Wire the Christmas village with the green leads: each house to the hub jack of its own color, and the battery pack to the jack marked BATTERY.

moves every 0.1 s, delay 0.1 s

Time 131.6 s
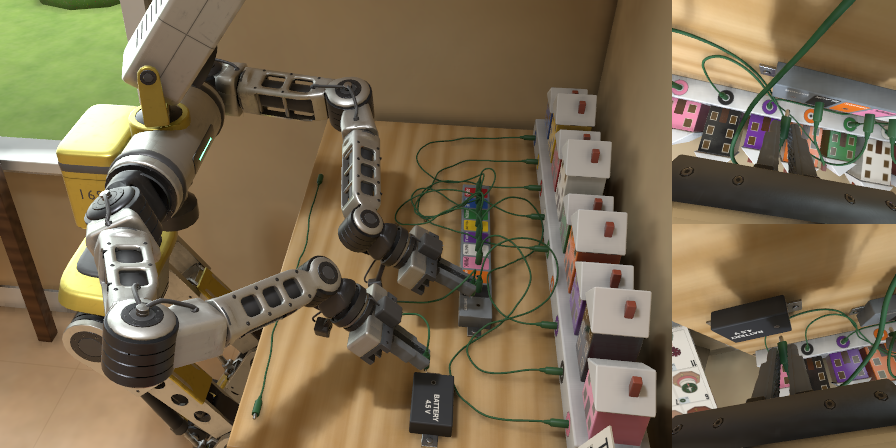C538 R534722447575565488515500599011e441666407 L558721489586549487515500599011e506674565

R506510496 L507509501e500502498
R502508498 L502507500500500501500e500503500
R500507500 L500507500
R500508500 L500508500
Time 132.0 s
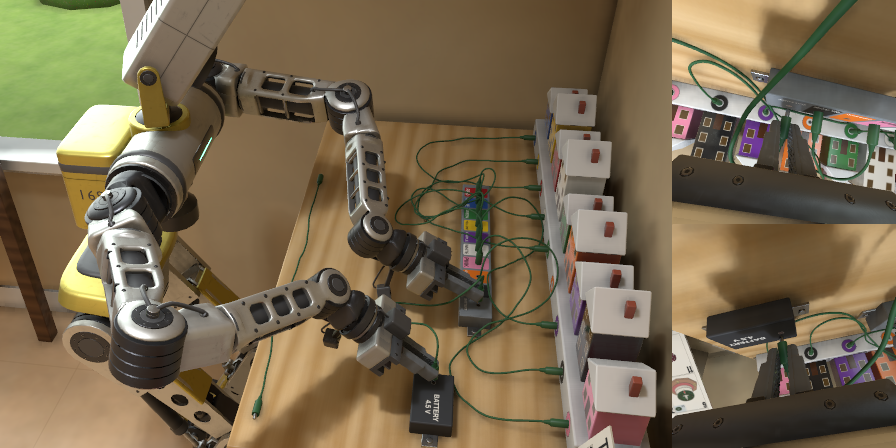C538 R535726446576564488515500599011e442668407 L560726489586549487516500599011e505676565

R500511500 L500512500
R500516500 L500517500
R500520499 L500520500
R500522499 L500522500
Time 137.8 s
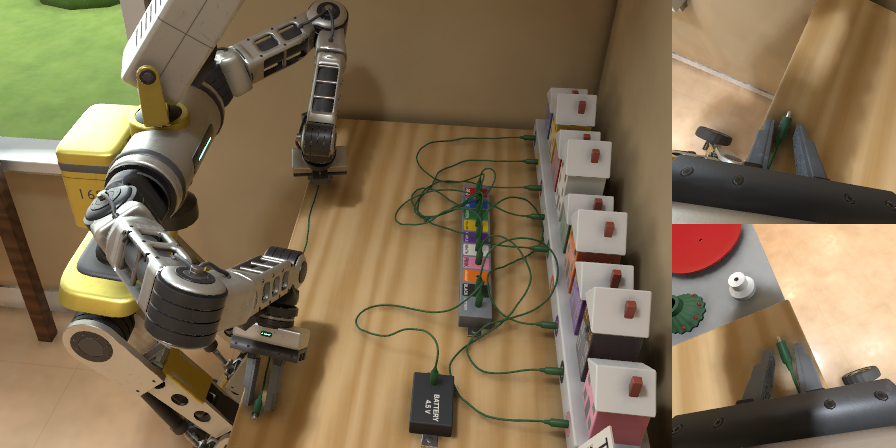C538 R467737440480578441405500532011e454659414 L489737596498582558600500504011e495662630

hold
L501502500499500500500
L501501500
R500499500 L501498499
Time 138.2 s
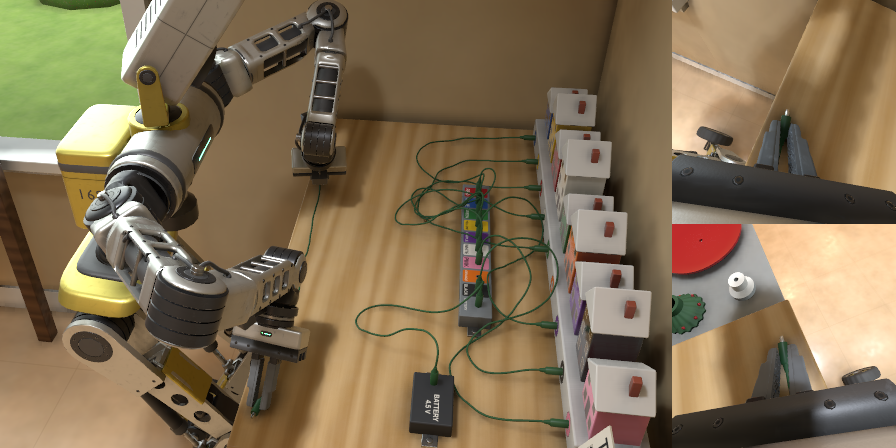C538 R467737440480578441405500532011e454659414 L489737596498582557600500504011e494662630

R501494502501499500500 L501494498
R502484504501496500500 L501486495497499498500
R505476507500492500500 L503479491493496495500
R516468510500485500500 L509475483488493493500e487484510
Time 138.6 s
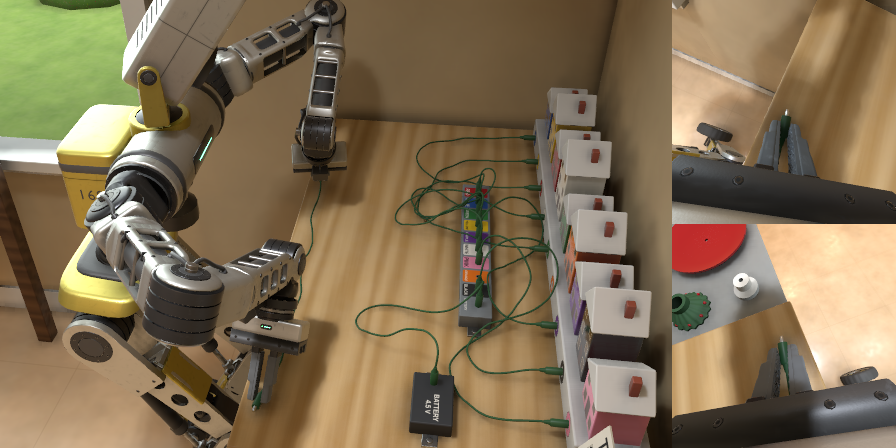C538 R468731442484579441403500526011e452656414 L490732594500585553600497506011e492659632

R527462513500480500500 L517474475484491490500
R537460515500477500500 L525477467482489488500
R544462516499476500500 L530481462481488488500
R548465516499476500500 L534484459481489488500
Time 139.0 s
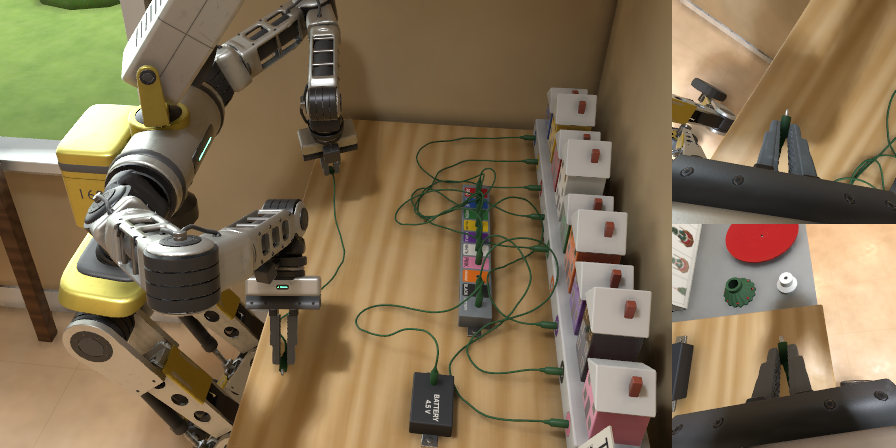C538 R485713448506578438401500489011e454646419 L501721578508596527595484526011e489654634

R550467516500476500500e505482514 L535486458481489488500
R552473518500476500500e506485513 L535488457481489487500
R554480519500475500500e509491513 L534489456481489487500
R557488520500475500500e513497512 L534492455481489488500
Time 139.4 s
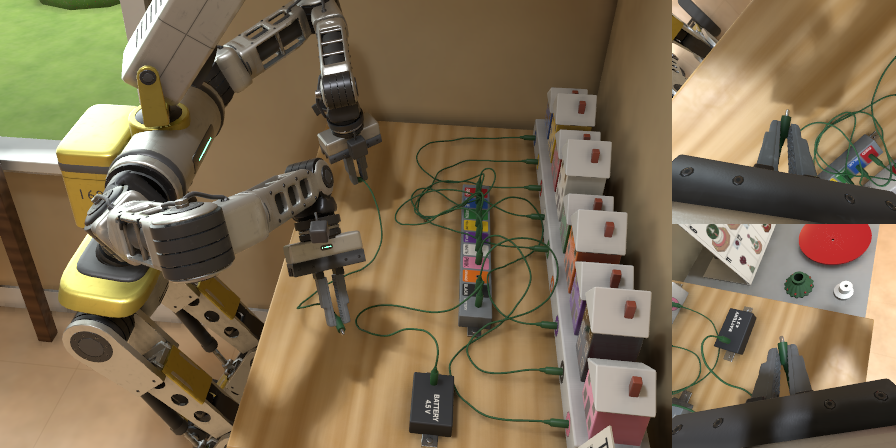C538 R505703454524579443408499460011e458640425 L513716562521598505587479544011e492653630

R558494521501475500500e516500513 L533495455481489487500
R559499522500476500500 L533498454480489487500
R560500522500475499500 L532499453480490487500
R560501522501475499500 L532499453481489487500e515507478
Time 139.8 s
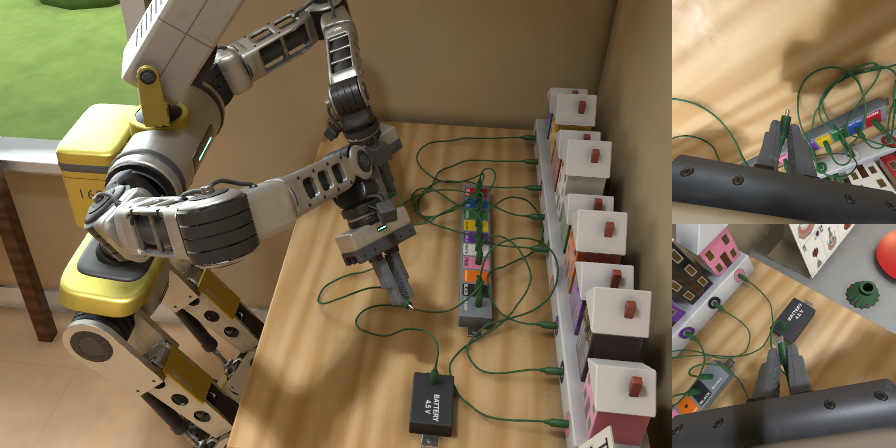C538 R530701463543579455428499430011e465641431 L527715542539591483575480563011e497655622

R560502522501475500500 L532499452481489487500e516509474
R560503522500475500500 L532500453481489487500e516513473
R559504521500475500500 L533502455480489487500e516519471
R556509518500476499500 L533506458481489487500e515525471
